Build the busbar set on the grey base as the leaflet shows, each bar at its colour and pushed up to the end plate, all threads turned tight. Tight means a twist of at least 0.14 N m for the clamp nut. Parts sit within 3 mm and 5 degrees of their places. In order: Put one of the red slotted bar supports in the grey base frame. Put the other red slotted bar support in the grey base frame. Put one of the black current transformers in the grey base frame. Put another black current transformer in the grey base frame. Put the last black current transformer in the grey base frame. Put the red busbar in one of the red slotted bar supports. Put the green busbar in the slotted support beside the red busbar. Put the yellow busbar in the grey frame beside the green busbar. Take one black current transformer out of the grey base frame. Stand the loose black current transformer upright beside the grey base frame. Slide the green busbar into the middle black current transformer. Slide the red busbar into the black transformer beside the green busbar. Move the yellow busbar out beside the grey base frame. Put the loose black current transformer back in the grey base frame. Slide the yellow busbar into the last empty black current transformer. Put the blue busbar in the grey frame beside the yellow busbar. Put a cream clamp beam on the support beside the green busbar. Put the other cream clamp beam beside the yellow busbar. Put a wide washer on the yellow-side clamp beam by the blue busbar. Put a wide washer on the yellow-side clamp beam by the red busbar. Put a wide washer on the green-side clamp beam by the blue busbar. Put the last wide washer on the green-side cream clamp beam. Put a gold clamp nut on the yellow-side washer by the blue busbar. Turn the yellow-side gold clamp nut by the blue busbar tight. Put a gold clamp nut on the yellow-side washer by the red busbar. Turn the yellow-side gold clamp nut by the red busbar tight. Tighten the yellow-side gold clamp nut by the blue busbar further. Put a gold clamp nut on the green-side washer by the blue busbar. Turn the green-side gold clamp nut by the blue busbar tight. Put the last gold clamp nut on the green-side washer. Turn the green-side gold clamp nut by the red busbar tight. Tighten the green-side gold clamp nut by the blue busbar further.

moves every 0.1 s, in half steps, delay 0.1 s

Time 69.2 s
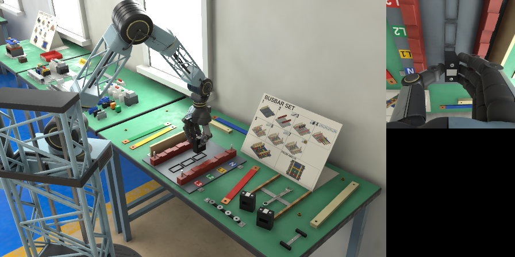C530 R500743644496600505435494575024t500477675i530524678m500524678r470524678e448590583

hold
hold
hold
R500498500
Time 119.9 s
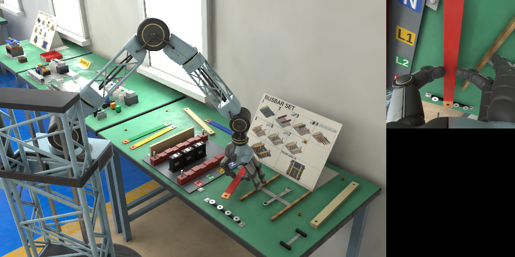C530 R539758589499600500591500458021t500476659i530599674m500521661r470600674e462603600

R444462487500456502500
R440468490500454500500
R441474494500454500500i500499501r500498501
R445482493500456502500
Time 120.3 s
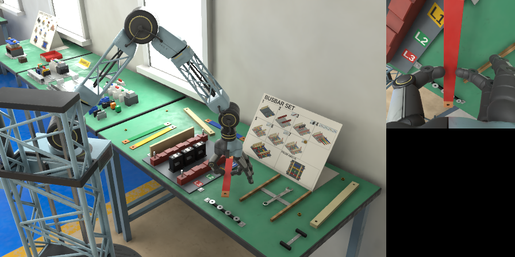C530 R526750586500600500600500494021t500476659i530596676m500520661r470596676e450592592

R447486495500456502500
R451490494500456500500
R455492496500456500500
R459496497500456502500
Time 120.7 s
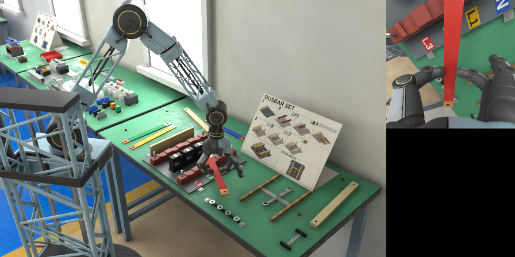C530 R516748585500600500597500524021t500476659i530595676m500520661r470595676e445588589

R463498495500456502500
R467500494500460502500
R473500495500464500500
R481512496500476500500
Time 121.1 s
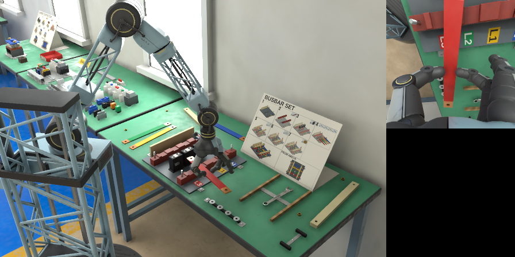C530 R507748584499600499582501557021t500476659i530595676m500520661r470595676e441585584

R488522498500486502500
R496518501
R500504500
hold
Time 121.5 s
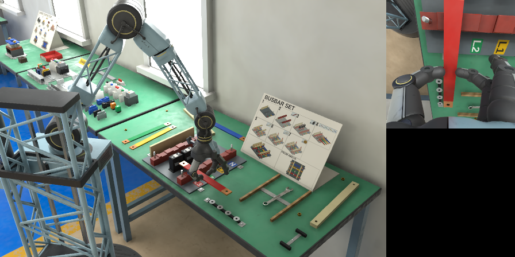C530 R505752584499600499577502564021t500476659i530595676m500520661r470595676e443586583

hold
hold
hold
hold
R495506505502498500500
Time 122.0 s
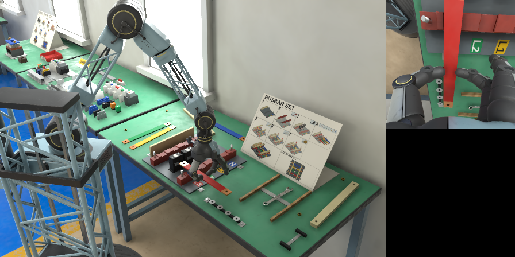C530 R505752584499600499577502564021t500476659i530595676m500520661r470595676e443586583

R491516509
R489518511
R488516516
R484508518
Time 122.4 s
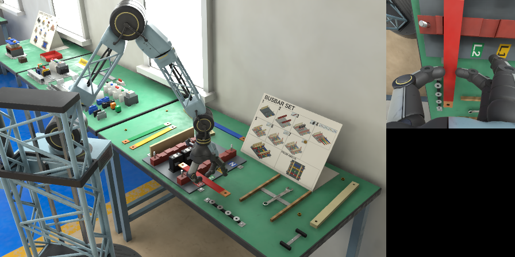C530 R504756586499600500576501565021t500476659i530595676m500520661r470595676e445587583

R482502520500498500500
R482498518502498502500
R486498516
R491500509504500503500
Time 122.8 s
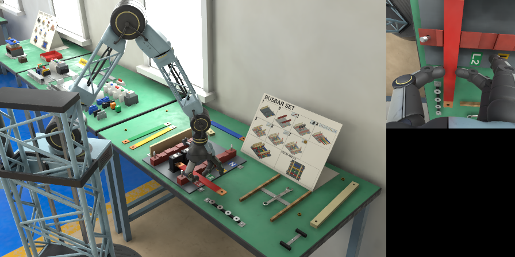C530 R500757590498600500576501565021t500476659i530595676m500520661r470595676e445587585

R495500509507500505500
R498500502
hold
hold
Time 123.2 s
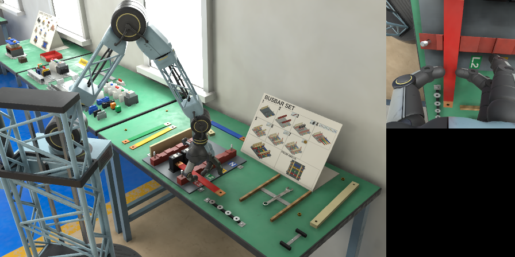C530 R499758591496600503576501565021t500476659i530595676m500520661r470595676e445588583

hold
R498498500499500492500t500513492m500480489
R496498501500500486500t500505498m500493497
Rt500499500m500501500
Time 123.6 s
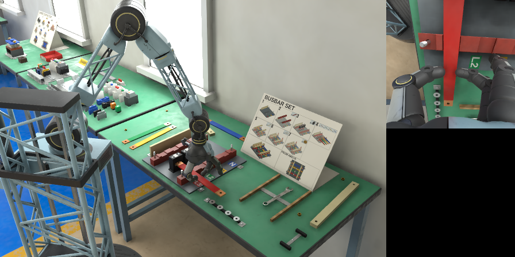C530 R499758591500600503575498566021t500476659i530595676m500520661r470595676e445587583

hold
Rt500498500
R502500498t500498500m500502500
R512502484t500497499i500512493m500504499r500512494
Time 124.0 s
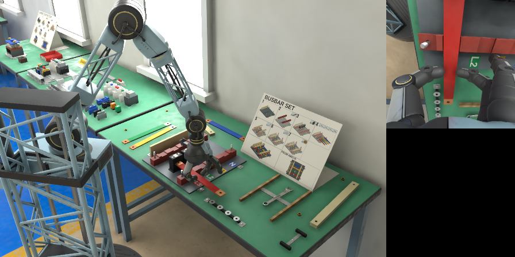C530 R499757591502600503575496565023t500475659i530595676m500521661r470595676e443586583

R522504471t500498499i500517491r500517491
R530504466t500499499i500523486m500502499r500520487
R532504464t500504499i500520485m500497499r500520485
R528504466t500507500m500495500
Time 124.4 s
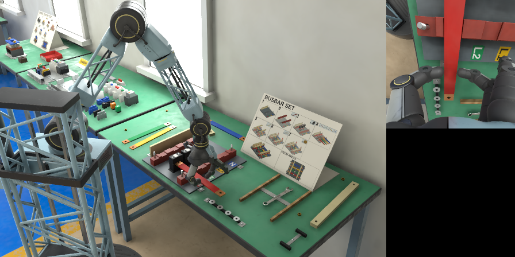C530 R504758585502600504576496565028t500473658i530616665m500524660r470613666e446588580

R524504471t500506500m500495500
R514504484m500499500
Rt500501498i500504496m500494497r500500501
Rt500507495i500501499m500485492r500495505
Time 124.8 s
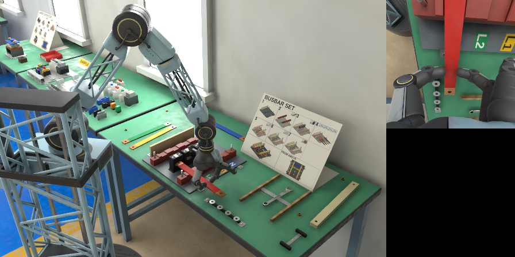C530 R508759580502600504575496566022t500477659i530620661m500522661r470624657e448590576

R500498500500502498500t500512492i500498502m500477486r500493506
Rt500514491i500495504m500475485r500490508
Rt500515491i500494505m500474485r500492507
Ri500493505r500492506
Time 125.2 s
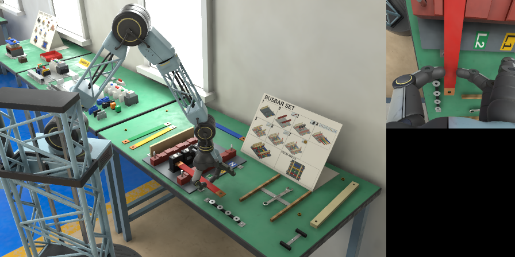C530 R508759580503600503576496565022t500477658i530615666m500522660r470615665e448590577

Rr500492505
R498496502i500497502r500495503
R495494505500500500500
R491494509
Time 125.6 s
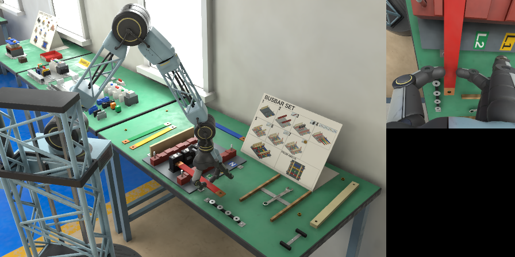C530 R508759581503600503576496565021t500477658i530606671m500521661r470603673e448589577

R488494514
R482494520
R477496527
R475496527
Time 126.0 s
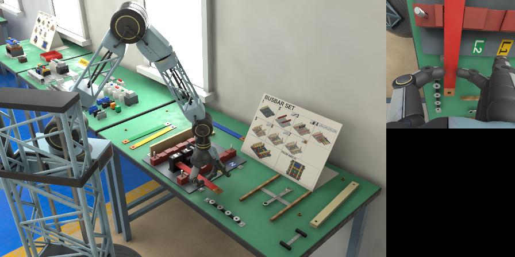C530 R505758584503600503576496565021t500477659i530606672m500521661r470602674e446588579

R477496527
R477498527
R479498523
R488498514
